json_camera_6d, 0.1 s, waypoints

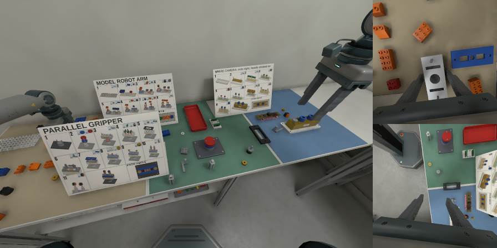R 440 -54 471, 0 70 72, 4 -72 69, 74. L -613 73 740, 0 69 72, -25 -70 67, 76. Base. Head 0 46. Camera 608, 0 -69 -72
{"right": {"position": [0.440, -0.054, 0.471], "rotation": [-0.999, -0.028, 0.027, 0.039, -0.718, 0.695], "gripper": 0.074}, "left": {"position": [-0.613, 0.073, 0.740], "rotation": [-0.968, 0.178, -0.175, -0.249, -0.699, 0.670], "gripper": 0.076}, "base": [0.000, 0.000, 0.000], "head": [0.000, 0.801]}

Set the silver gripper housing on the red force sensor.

{"right": {"position": [0.440, -0.054, 0.471], "rotation": [-0.999, -0.028, 0.027, 0.039, -0.719, 0.694], "gripper": 0.074}, "left": {"position": [-0.614, 0.073, 0.739], "rotation": [-0.970, 0.177, -0.170, -0.245, -0.698, 0.672], "gripper": 0.036}, "base": [0.000, 0.000, 0.000], "head": [-0.012, 0.804]}
